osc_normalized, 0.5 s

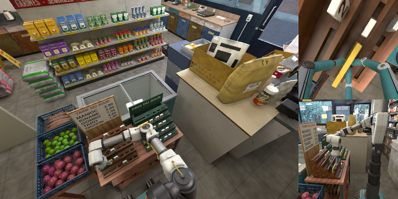R 439 133 91, 13 0 -99, -99 0 -13, 9, tips 0 -13 200, 8 6 200, -8 6 200. Base. Camera 46 -43 1186, 56 -33 -76, -51 -86 0

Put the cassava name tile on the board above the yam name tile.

[-0.009, -0.004, 0.256, 0.000, 0.000, 0.000, 1.00, 0.000, 0.000, 0.000, 0.000, 0.000, 0.000, 0.000, 0.000, 0.000, 0.000, 0.000, 0.000]
